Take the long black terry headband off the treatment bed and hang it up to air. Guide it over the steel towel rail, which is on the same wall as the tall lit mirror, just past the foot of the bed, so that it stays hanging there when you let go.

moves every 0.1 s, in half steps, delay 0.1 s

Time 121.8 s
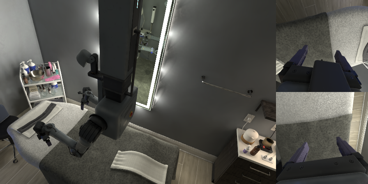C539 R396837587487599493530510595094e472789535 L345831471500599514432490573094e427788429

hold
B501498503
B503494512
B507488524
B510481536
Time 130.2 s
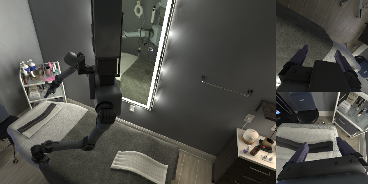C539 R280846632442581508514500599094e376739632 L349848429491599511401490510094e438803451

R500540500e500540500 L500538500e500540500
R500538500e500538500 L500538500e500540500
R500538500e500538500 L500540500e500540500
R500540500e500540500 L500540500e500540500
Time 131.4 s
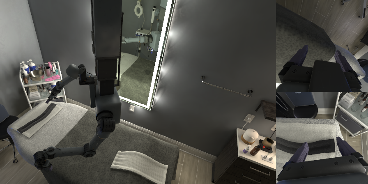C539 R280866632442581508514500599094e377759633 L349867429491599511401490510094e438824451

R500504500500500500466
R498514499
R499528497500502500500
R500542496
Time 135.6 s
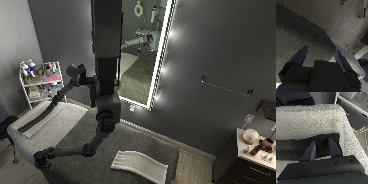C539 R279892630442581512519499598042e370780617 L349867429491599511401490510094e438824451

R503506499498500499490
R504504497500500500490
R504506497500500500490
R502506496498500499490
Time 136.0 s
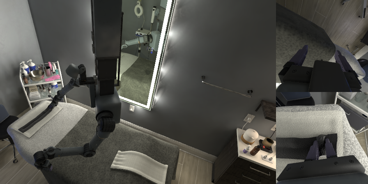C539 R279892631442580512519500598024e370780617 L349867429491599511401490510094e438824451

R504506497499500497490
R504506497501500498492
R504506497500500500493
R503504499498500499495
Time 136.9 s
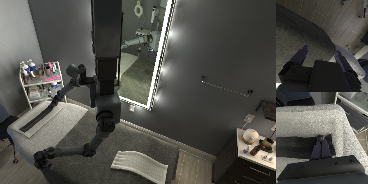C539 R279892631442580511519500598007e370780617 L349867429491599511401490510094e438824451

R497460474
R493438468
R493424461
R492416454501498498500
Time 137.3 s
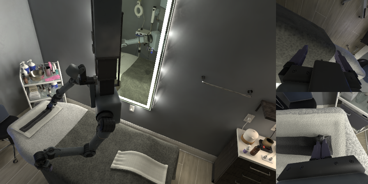C539 R279884625442581511519500598007e370772622 L349867429491599511401490510094e438824451

R494412448503494499500
R494410444505488498500
R496412445507484499500
R497412443507482499500e505454513
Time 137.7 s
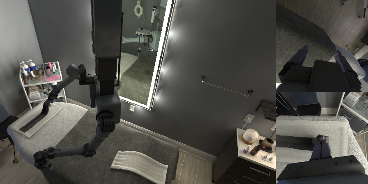C539 R278865614442581510515498599007e373760629 L349867429491599511401490510094e438824451

R498414441507482499500e505460512
R499414439508480497500e505466509
R502416436510480498500
R500416436509478500500
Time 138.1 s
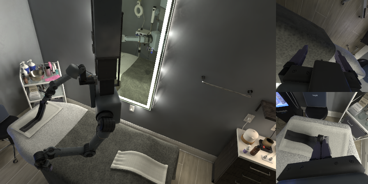C539 R277846601441581507501492600007e374752632 L349867429491599511401490510094e438824451

R503418435509478500500
R506418434510478498500
R507420432510476498500
R507422432509476500500
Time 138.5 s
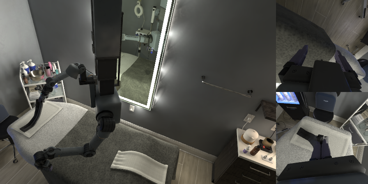C539 R279827587440580503484485598007e374746631 L349867429491599511401490510094e438824451

R509420431511476501500e486464482
R512420435511476501500
R513416437511476501500
R515414443511476501500
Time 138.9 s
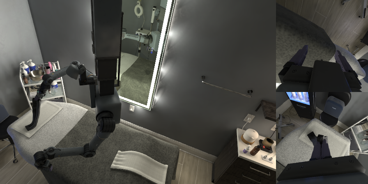C539 R281809572440580498467478592007e371739628 L349867429491599511401490510094e438825451

R516412445511476501500
R519410452511476501500
R521408452510474503500
R519406456512474503500
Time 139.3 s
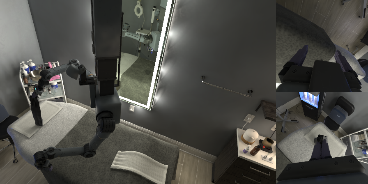C539 R285790560440579493452470582007e369732624 L349867429491599511401490510094e438825451

R520406459512476503500e496452480
R522406460512476503500e505436480
R523404462512476503500e516424481
R525404468512476503500e523420480
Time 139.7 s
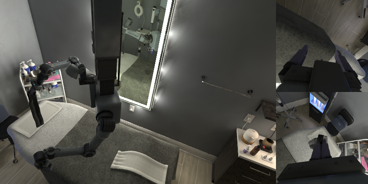C539 R290769551439578488438462569007e369721621 L349867429491599511401490510094e438824451

R526402470510476503500e531418482
R525404472510476503500e537420480
R524404474511476505500e533434478
R526402475511478505500e526450479
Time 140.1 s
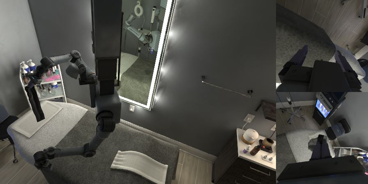C539 R296745543439577483428454551007e378700615 L349867429491599511401490510094e438824451

R528402476511478505500e528450478
R528400476511478505500e536444476
R528400480511478505500e535448475
R528402480509480504500e529456472
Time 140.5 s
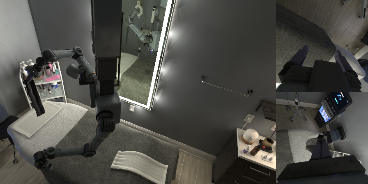C539 R302723538439576479422447535007e385689610 L349867429491599511401490510094e438824451

R528400480509480504500e528458469
R528400483508482506500e528458465
R527406482508484506500e534458463
R523418485509486504500e542456460
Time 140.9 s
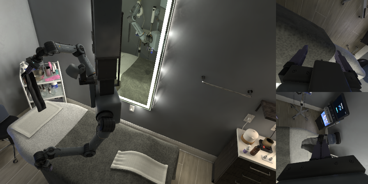C539 R308701534439575475421442520007e392680603 L349867429491599511401490510094e438824451

R520428487507488504500e536464462
R516440490505490504500e525476468
R513454491503492504500e517482475
R510468494504494502500
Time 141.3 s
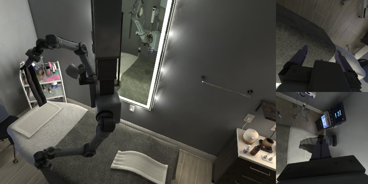C539 R313686532439575473421439511007e398673596 L349867429491599511401490510094e438824451

R506480496
hold
hold
hold
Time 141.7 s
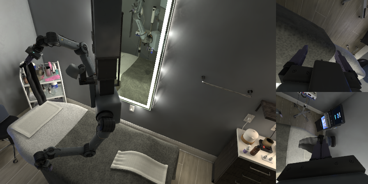C539 R314682531439575473421439509007e399672594 L349867429491599511401490510094e438824451

hold
hold
hold
hold
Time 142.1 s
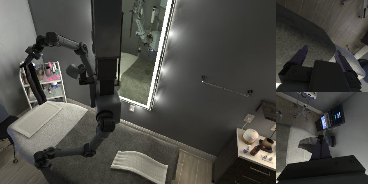C539 R314682531439575473421439509007e399672594 L349867429491599511401490510094e438824451

hold
hold
hold
R500494500 L500496500
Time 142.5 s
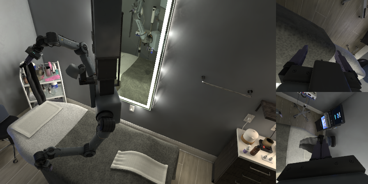C539 R314682531439575473421439509007e399672594 L349867429491599511401490510094e438824451

R500486500e502488501 L500486500e500488500
R500476500e500476504 L500476500e500474500
R500466500e499466506 L500466500e500462500
R500460500e499460502 L500460500e500458500
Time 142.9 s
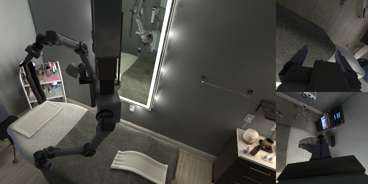C539 R314679531439574473421439509007e399669594 L349864429491599511401490510094e438821451

R500450500e503454495 L500450500e498458499
R500446500500498500500e503454490 L500446500e499458497
R500452500e503456495 L498452499e499458497
R500460500e500460500 L498460499e500460500
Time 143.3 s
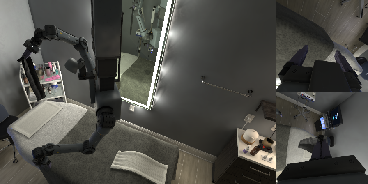C539 R314668531439575473421439509007e399660592 L349853429491599511401490510094e438812450

R500462500e499462502 L500464500e500460500
R500462500e499460502 L502462501e500460500
R500458500e500458500 L500458500e500460500
R500460500e500460500 L500460500e500460500
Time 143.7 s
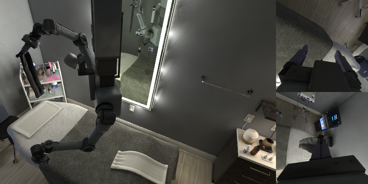C539 R314660531439575473421439509007e399651592 L349845429491599511401490510094e438803450

R500460500e500460500 L500460500e500460500
R500462500e499460502 L500460500e500460500
R500460500e500460500 L500460500e500460500
R500462500e500460500 L500462500e500460500
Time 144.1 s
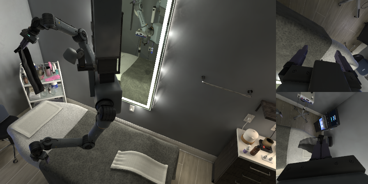C539 R314651531439575473421439509007e399642592 L349835429491599511401490510094e438794450

R500462500e500460500 L500462500e500460500
R500462500e500460500 L500462500e500460500
R500458500e501460498 L500458500e500460500
R500460500e500460500 L500460500e502460501
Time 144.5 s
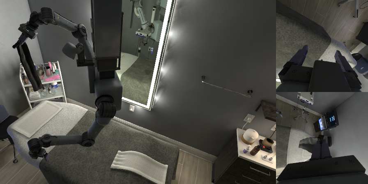C539 R314641531439575473421439509007e399631592 L349826429491599511401490510094e438783450

R500460500e500460500 L500460500e500460500
R500460500e500460500 L500462500e500460500
R500462500e500460500 L498462499e500460500
R500466500e498462504 L500466500e501460503
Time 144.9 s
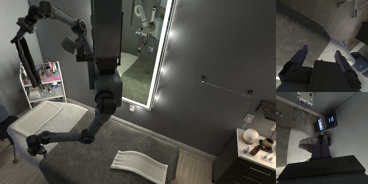C539 R314632531439575473421439509007e399622592 L349817429491599511401490510094e438774450

R500472500e497464512 L500474500e502460505
R500484500e497478510 L500484500e501474503
hold
L502498501
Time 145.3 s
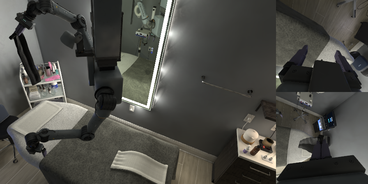C539 R314627531439575472421439509007e399617594 L349812429491599511401490510094e438769451

hold
hold
hold
hold
hold
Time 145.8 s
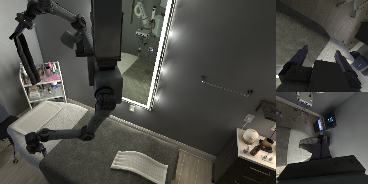C539 R314627531439575472421439509007e399617594 L349812429491599511401490510094e438769451

hold
B495501495
B488502488
B479504479
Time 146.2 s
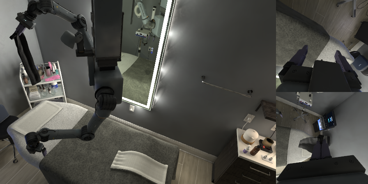C539 R315627533439574473421439509007e400617594 L349812430491599511401490511094e438769451

B472506472
B465507464
R500500500 B458508458
B451510451
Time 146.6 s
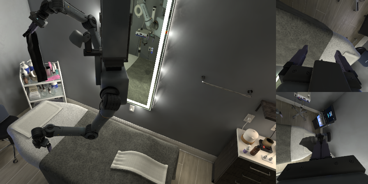C539 R331627548437575479423439517007e418617601 L355812443493599512403490521094e445769455

B446512446
B442513441
B438514437
R500500500500502500500 B435515434
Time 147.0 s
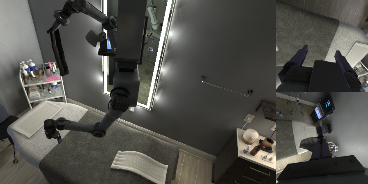C539 R369627575434575492427439531007e468617610 L372812467495599513409490539094e463769461

B434516432
B433516431
B432516431
B432516432
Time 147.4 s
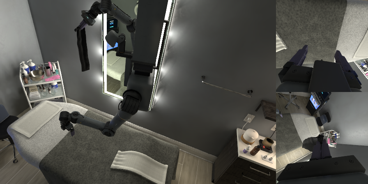C539 R408627593433575504434439544007e506617609 L391812486497599513417490556094e477769464

B435515434
B438515436
B441514439
B445512444
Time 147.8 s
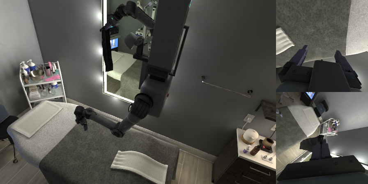C539 R459627605436575519446439558007e564617597 L419812504501599514432490573094e500769463

B450510450
B456509456
B463508462
B470506469
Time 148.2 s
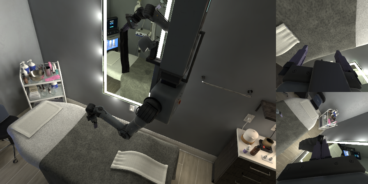C539 R492627606439575528455439565007e595617583 L438812512502599513443490581094e513769460

B477504476
B485503484
B493502493
B497499496
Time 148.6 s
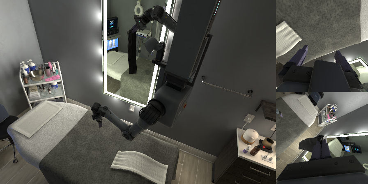C539 R504627605441575531458439567007e606617577 L445812514503599513447490584094e517769458

B494493492
B487488483
B481483475
B475478467
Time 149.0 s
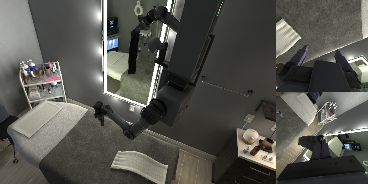C539 R513627609442575533461439569007e611617577 L451812520504599513450490586094e520769461

B469473460
B464469453
B460466447
B457463442
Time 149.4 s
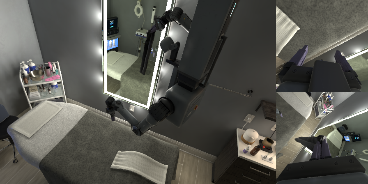C539 R549627619447575540470439573007e640617575 L477812539505599513462490592094e536769470

B453460439
B450458435
B448457432
B447456431
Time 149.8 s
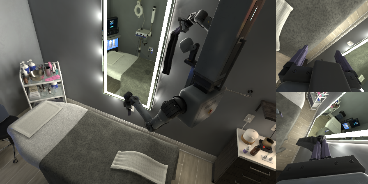C539 R605627625456575550484439578007e684617565 L518812561508599511480490598094e562769482

B447455430
B447456430
B448457432
B450458435
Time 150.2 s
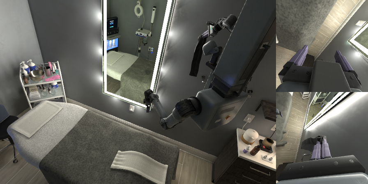C539 R673627618469575559503439579007e741617537 L574812577510599509504490599094e601769489

B452460438
B455462441
B460465446
B464469452
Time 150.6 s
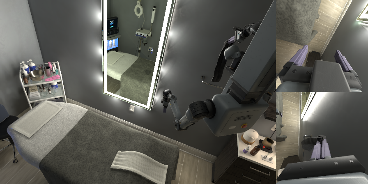C539 R718627604479575563516439578007e768617516 L613812579512599507520490597094e623769488

B469473459
B474477465
B480482472
B486487481
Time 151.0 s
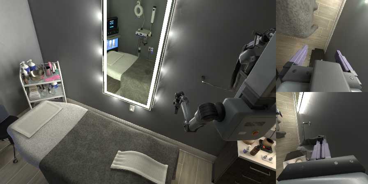C539 R752627587487575565526439575007e793617490 L645812576512599506533490594094e645769485

B492493489
hold
hold
hold
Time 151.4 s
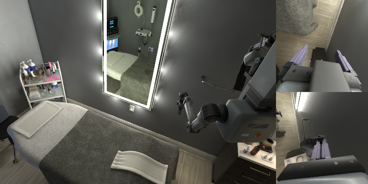C539 R756627584489575566528439574007e796617487 L649812575512599506534490593094e648769484

hold
hold
hold
hold
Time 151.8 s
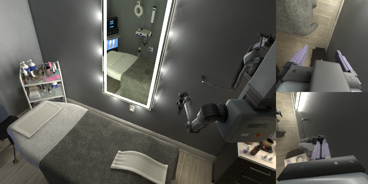C539 R756627585489575566528439574007e796617487 L649812576513599506534490593094e648769484

hold
hold
hold
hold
